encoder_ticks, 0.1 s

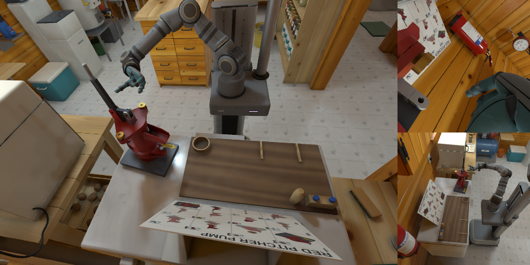R joints 118 43 55 93 -119 -82 -21, 358 -362 321, 98 -18 1, 18 97 14, 61, tips 13 -11 103, 13 89 104, 5 37 63. Torso joints 580. Base. Camera 851 -16 722, -62 -14 -78, -12 99 -9
3387,2539,2671,3106,695,1110,1809,61,13,-11,103,13,89,104,5,37,63,580,0,0,2048

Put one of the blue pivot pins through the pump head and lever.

3384,2543,2669,3101,694,1110,1811,61,13,-10,103,13,89,104,5,36,63,580,3,45,2045
